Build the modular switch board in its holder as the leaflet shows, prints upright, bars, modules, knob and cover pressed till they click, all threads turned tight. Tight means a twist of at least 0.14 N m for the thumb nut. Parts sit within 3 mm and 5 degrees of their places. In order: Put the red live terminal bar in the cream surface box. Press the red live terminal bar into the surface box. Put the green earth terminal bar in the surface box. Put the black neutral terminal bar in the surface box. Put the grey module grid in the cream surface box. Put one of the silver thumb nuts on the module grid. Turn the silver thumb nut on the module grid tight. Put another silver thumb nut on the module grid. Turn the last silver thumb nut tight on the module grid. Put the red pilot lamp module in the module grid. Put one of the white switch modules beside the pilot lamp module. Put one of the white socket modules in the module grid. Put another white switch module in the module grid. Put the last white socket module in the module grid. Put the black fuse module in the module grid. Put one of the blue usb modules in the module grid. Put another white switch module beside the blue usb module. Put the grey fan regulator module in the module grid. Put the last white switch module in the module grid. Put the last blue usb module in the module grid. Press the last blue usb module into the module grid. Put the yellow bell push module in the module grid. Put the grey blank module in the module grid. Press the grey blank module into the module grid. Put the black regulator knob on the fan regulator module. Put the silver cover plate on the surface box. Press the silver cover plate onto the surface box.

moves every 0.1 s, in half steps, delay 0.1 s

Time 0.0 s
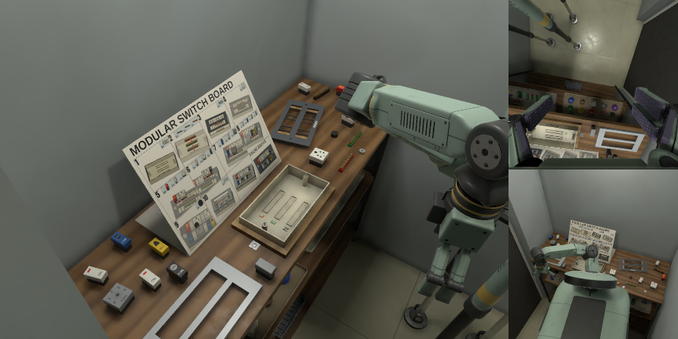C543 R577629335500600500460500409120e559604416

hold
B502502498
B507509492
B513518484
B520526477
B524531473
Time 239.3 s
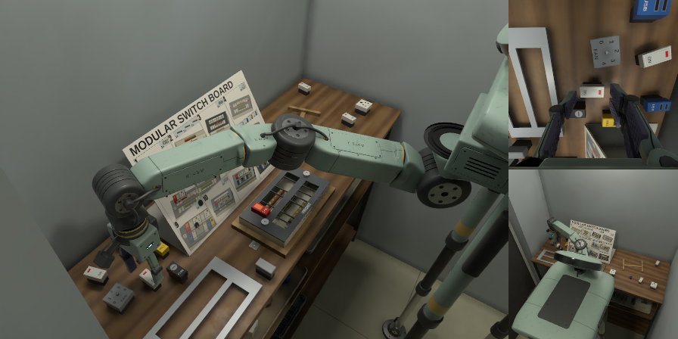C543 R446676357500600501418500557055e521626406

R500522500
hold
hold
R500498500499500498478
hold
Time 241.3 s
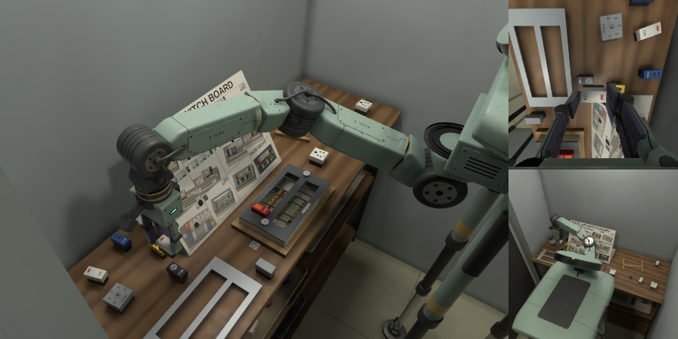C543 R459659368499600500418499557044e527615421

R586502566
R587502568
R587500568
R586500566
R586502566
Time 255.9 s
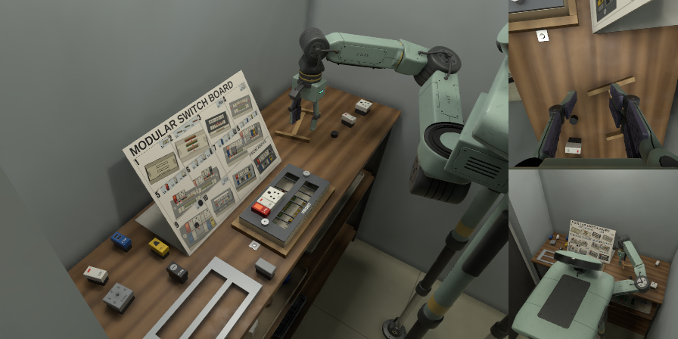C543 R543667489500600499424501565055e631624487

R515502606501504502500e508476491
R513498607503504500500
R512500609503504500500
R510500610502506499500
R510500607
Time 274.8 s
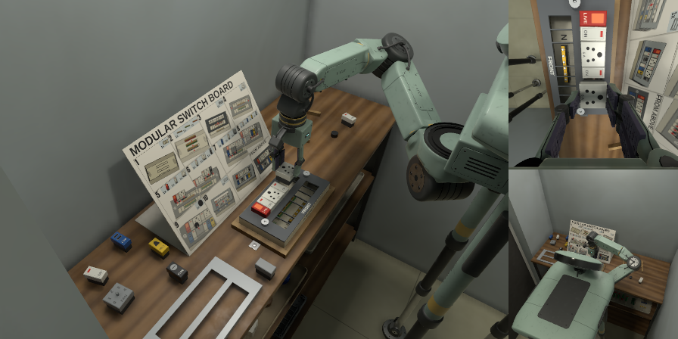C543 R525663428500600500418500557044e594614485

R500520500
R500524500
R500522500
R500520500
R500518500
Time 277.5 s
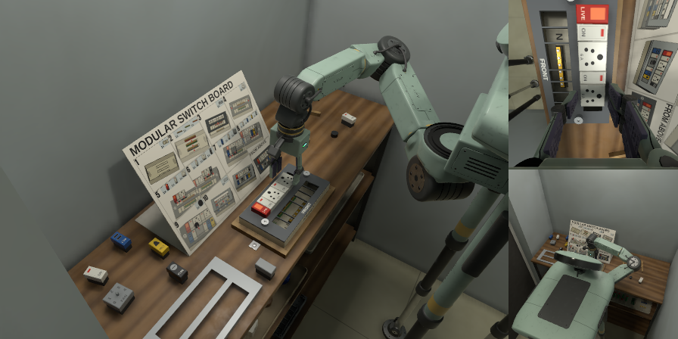C543 R523668426499600500418499557051e592616486

R431494432
R423498426500500500500
R423500426e396508452
R424500423e393526449
R422500425e404518443
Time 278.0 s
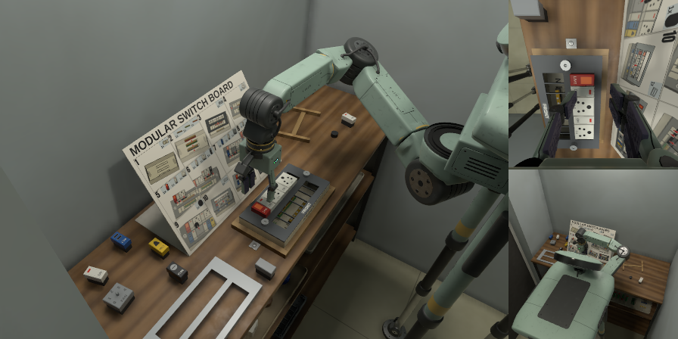C543 R502667405501600500418500557055e562614472

R423500426e416504435
R425500425
R422502425
R423500426
R423500426500498503500
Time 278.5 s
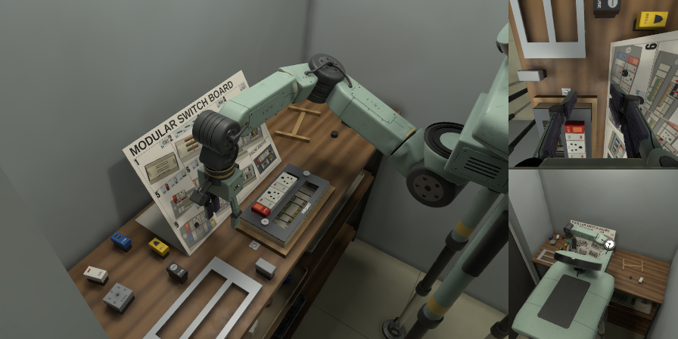C543 R481667385501600500418500557055e540615452

R423500426
R425502428
R426504429
R434508438
R458518460
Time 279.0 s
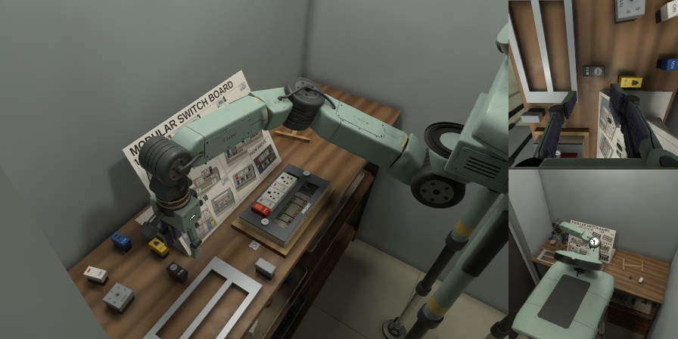C543 R463667367501600500417500556055e528617431

R479528481
R492522497
R497508500498500501500
hold
hold
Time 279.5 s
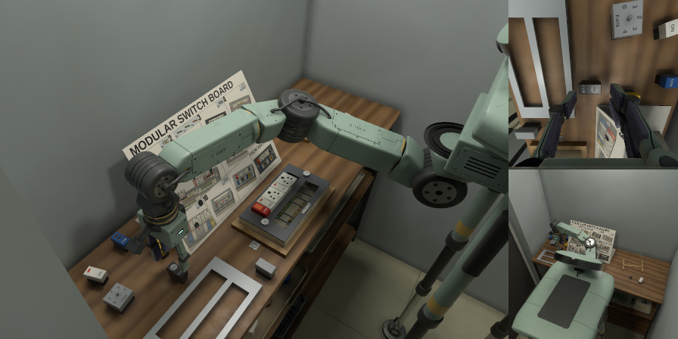C543 R459671363500600500417500556055e525621424

R505514496
R508528491
R505536493
R500534497
R500520500
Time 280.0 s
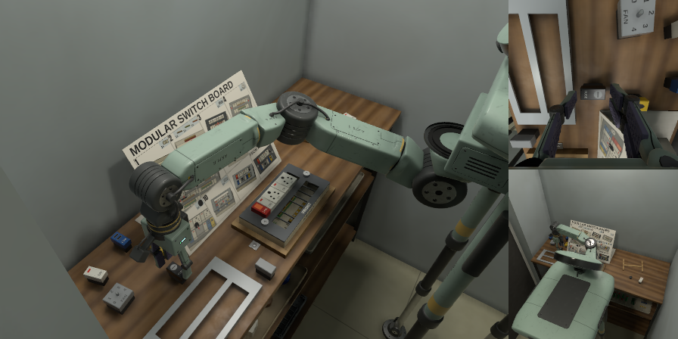C543 R460677362500600500417500556055e525623425

hold
hold
R500500500500500500478
hold
hold
hold
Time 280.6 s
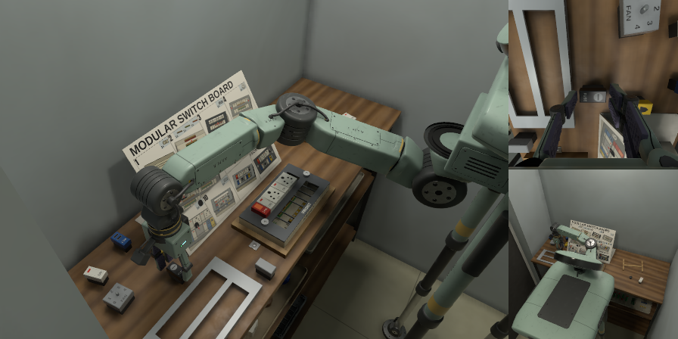C543 R460679362500600500417500556047e524624425

hold
hold
hold
hold
R500486500
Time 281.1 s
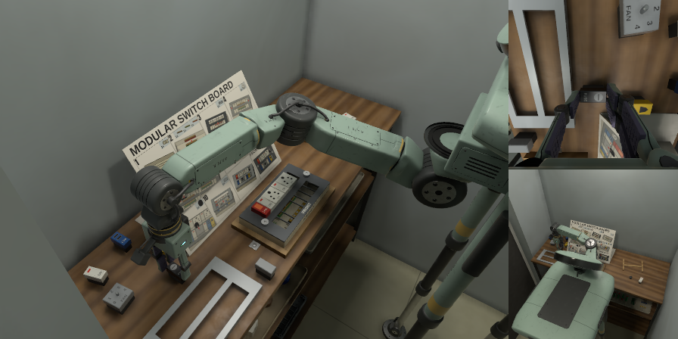C543 R460679362500600500417500556044e524624425

R500466500
R504438502
R509422508
R526426528
R546442550
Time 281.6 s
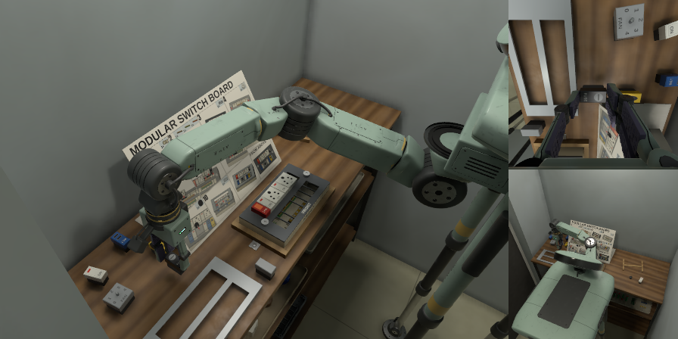C543 R461667363500600500417500556044e526618424

R560468567
R570488575
R572500575
R572502575
R571502576
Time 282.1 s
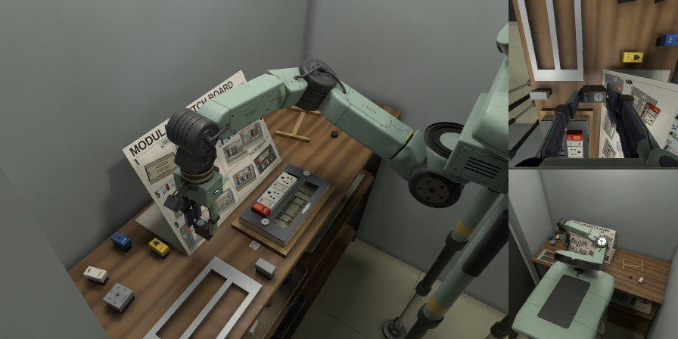C543 R479659382499600500417499556044e541611450

R572500575
R574500576
R574502576
R574502576
R571502576
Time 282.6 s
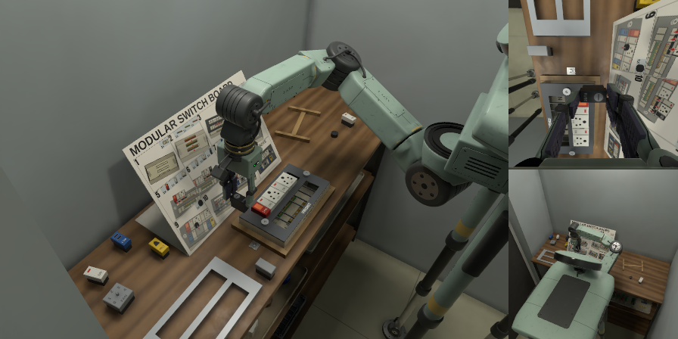C543 R496659400499600500417499556044e557611467

R572500578500502497500
R575500578
R574502576e593524550
R570502575e589528542
R567502572
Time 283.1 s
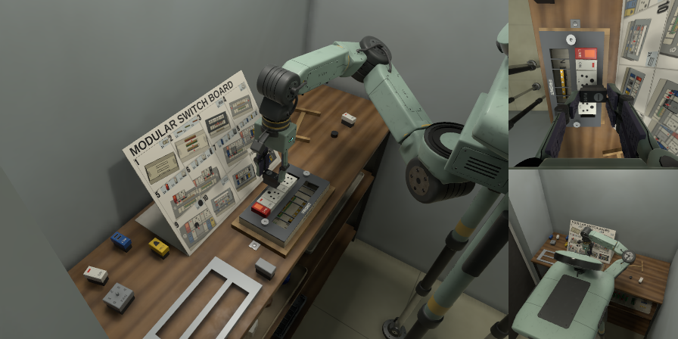C543 R516659421499600500418499557044e581615482

R560504564e590508522
R542514543e573490508
R522522523e544490502
R507518508
hold
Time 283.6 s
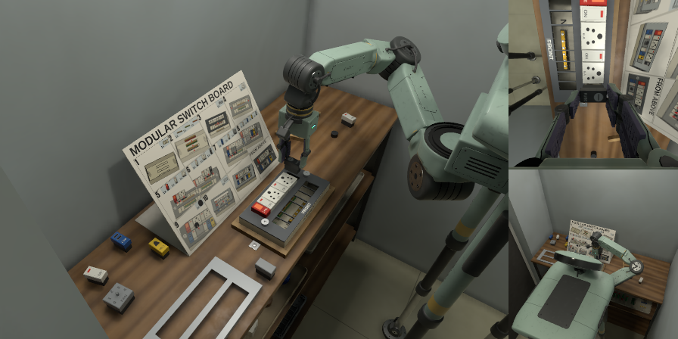C543 R529662434500600500418500557044e601617487

hold
hold
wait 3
R500510500
R500520500
R500526500
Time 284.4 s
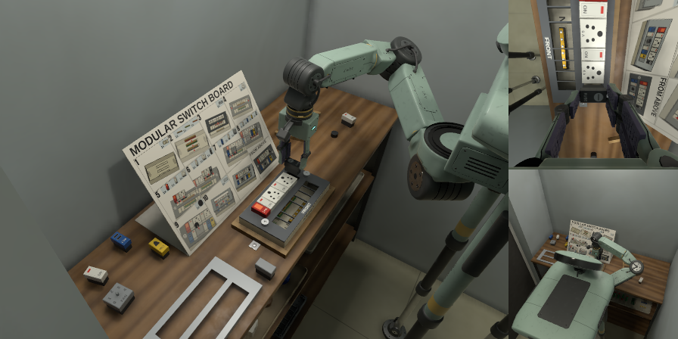C543 R529664435500600500418500557044e601618488

R500524500
R500520500
R500516500
R500518500
R498520501
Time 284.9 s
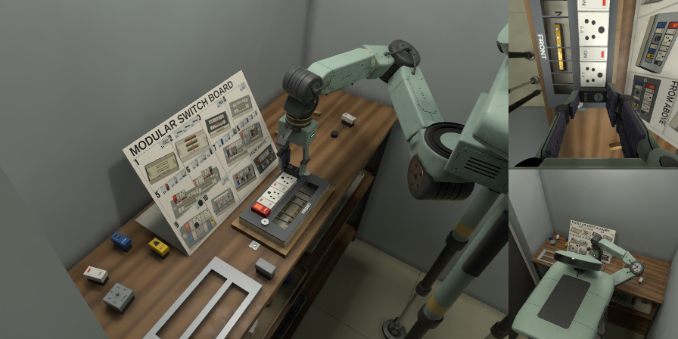C543 R530669435500600500418500557044e601620488

R498512501
hold
hold
R499508498
R499516498
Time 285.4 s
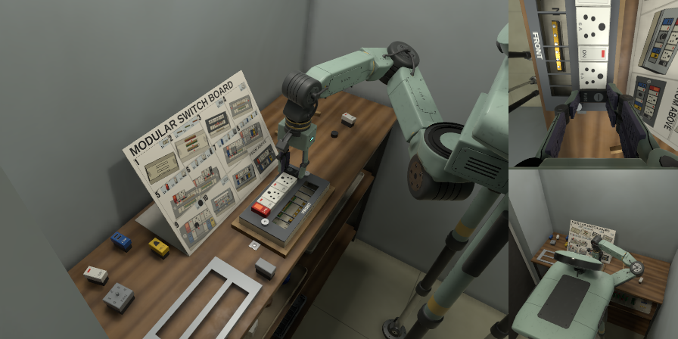C543 R530671435500600500418500557044e601621488

R499520498
R500524500
hold
R499516498
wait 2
R499510498500500500510
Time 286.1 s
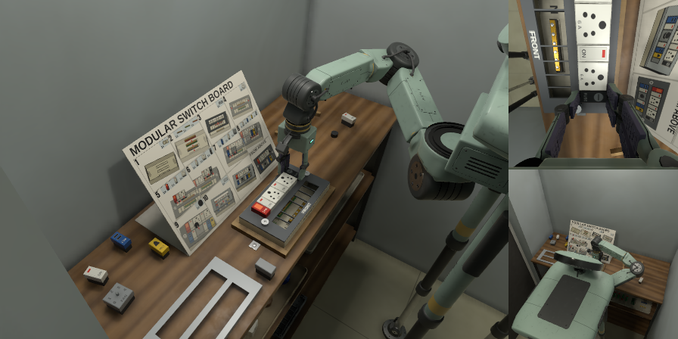C543 R530673435500600500418500557044e601622489

R500502500500500500507
R500500500
R502492499
R500486500
R500478500
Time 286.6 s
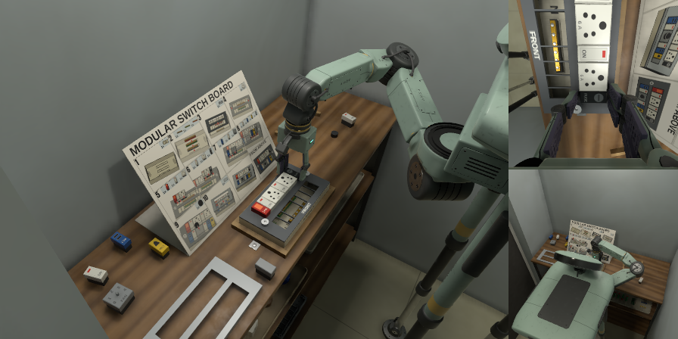C543 R530672434500600500418500557051e601621488

R500466500
R500458500
R500462500
R500474500
R500486500
